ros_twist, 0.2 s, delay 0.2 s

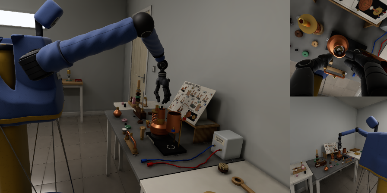R 857 -79 301, 5 -4 -100, 36 -93 6, 36, tips 0 -30 177, 15 29 178, -15 29 178. Base. Camera 253 -1334 656, 34 91 -23, 94 -34 7

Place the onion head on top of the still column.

twist: {linear: {x: 0.002, y: 0.000, z: -0.001}, angular: {x: 0.00, y: 0.00, z: 0.00}}
gripper: {position: 0.037}
thumb: {thumb_x: 0.000, thumb_y: 0.000, thumb_z: 0.000}
index: {index_x: 0.000, index_y: 0.000, index_z: 0.000}
middle: {middle_x: 0.000, middle_y: 0.000, middle_z: 0.000}
cmd_vel: {linear: {x: 0.000, y: 0.000}, angular: {z: 0.00}}
